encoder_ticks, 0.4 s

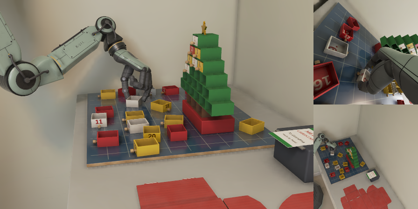R joints -32 14 102 -40 -103 40, 560 150 35, -12 -23 -97, 89 -46 0, 24, tips 20 25 149, 20 84 150, 8 52 88, -13 48 78. Torso joints 636. Base. Camera 380 -938 363, 22 93 -31, 97 -23 -1
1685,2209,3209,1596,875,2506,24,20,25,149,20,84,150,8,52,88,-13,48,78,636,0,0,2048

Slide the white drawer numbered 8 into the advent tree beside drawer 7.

1687,2215,3251,1595,851,2460,8,20,36,147,21,74,148,8,52,81,-13,48,74,636,0,0,2048
